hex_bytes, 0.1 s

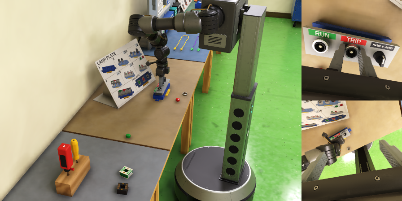R 50 665 2183, 0 100 0, 53 0 85, 110. L 62 1104 2019, 0 100 -1, 30 1 95, 29. Base. Camera 1166, 0 52 85, 100 0 0

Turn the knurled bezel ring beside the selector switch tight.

800800800800800800000800800800800800800FFF800800800
